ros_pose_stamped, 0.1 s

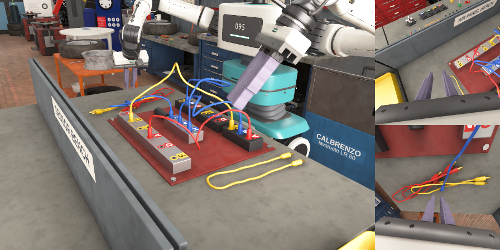R 435 -341 972, -10 -48 -87, 98 -19 -1, 16. L 482 384 1133, 51 -23 -83, -41 -91 0, 30. Base. Camera 890 839 1342, -49 -77 -41, -85 53 1
right_pose: {position: {x: 0.4347, y: -0.3413, z: 0.9722}, orientation: {x: 0.746, y: 0.615, z: -0.200, w: 0.158}}
right_gripper: {position: 0.0160}
left_pose: {position: {x: 0.4819, y: 0.3838, z: 1.1333}, orientation: {x: 0.934, y: -0.203, z: 0.289, w: 0.061}}
left_gripper: {position: 0.0295}
base: {forward: 0.0000, left: 0.0000, turn_left: 0.000}

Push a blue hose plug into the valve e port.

right_pose: {position: {x: 0.4411, y: -0.3618, z: 0.9574}, orientation: {x: 0.729, y: 0.610, z: -0.239, w: 0.200}}
left_pose: {position: {x: 0.4818, y: 0.3838, z: 1.1334}, orientation: {x: 0.934, y: -0.203, z: 0.289, w: 0.061}}
